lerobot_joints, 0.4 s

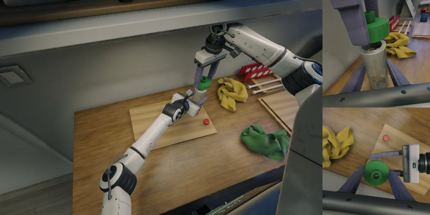R joints 96 35 -79 67 -91 105 -156, 569 -266 1052, 0 0 -100, -15 99 0, 70. L joints 59 -5 -71 62 -117 26 -12, 573 -274 942, 37 -83 -41, -91 -41 0, 59. Torso joints 379. Base. Camera 182 122 1539, 54 -25 -80, -41 -91 1
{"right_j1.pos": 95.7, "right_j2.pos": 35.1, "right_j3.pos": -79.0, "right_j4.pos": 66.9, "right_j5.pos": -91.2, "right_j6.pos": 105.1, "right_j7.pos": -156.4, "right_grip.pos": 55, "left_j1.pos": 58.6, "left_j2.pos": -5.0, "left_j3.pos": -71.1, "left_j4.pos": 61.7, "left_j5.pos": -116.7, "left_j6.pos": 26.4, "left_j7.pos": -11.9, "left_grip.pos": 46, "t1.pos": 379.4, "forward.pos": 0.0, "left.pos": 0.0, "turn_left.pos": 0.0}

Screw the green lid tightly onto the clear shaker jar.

{"right_j1.pos": 93.6, "right_j2.pos": 35.5, "right_j3.pos": -79.5, "right_j4.pos": 67.6, "right_j5.pos": -92.0, "right_j6.pos": 103.0, "right_j7.pos": -156.5, "right_grip.pos": 47, "left_j1.pos": 58.6, "left_j2.pos": -5.0, "left_j3.pos": -71.1, "left_j4.pos": 61.8, "left_j5.pos": -116.7, "left_j6.pos": 26.4, "left_j7.pos": -11.8, "left_grip.pos": 43, "t1.pos": 379.4, "forward.pos": -0.1, "left.pos": 0.1, "turn_left.pos": 0.0}
